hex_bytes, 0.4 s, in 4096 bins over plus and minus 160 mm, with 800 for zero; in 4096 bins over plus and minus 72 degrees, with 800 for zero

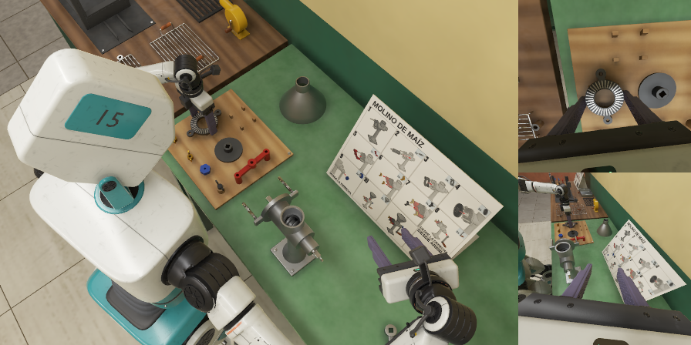R 184 940 343, -16 64 75, 98 0 21, 60. L -291 1262 883, 0 100 0, 67 0 -75, 89. Base. Camera 2096, -8 88 48, 100 9 0

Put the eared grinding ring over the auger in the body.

80080080080080080087F7F482B5F97EB7FD80160F800800800
